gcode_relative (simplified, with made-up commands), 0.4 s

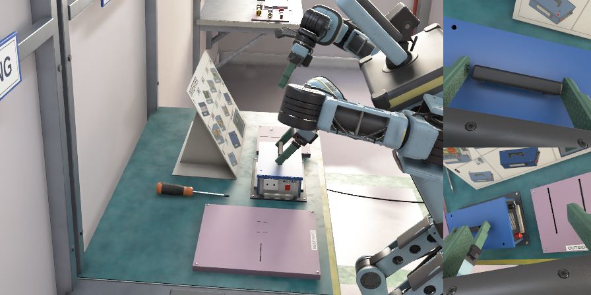R 433 -216 211, 42 34 -84, 0 -93 -37, 110. L 432 3 76, 61 1 -79, 0 -100 -1, 104. Base. Camera 482 1750 877, 6 -91 -41, -100 -8 3

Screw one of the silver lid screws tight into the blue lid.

T2 G91 G1 X-18.9 Y18.5 Z47.4 A-0.1 B1.0 C0.0 S109.8
